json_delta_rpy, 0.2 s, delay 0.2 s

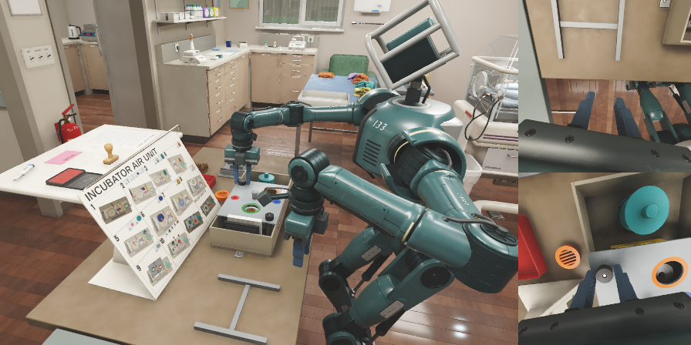R 515 -43 93, 0 0 -100, -100 8 0, 30. L 328 390 154, -1 -1 -100, -34 -94 1, 33. Base. Camera 377 952 630, 7 -89 -45, -100 -9 2

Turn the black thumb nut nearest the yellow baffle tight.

{"right": {"position": {"x": 0.3, "y": 0.4, "z": 0.8}, "rotation": {"roll": 0.0, "pitch": 0.0, "yaw": 22.3}}}
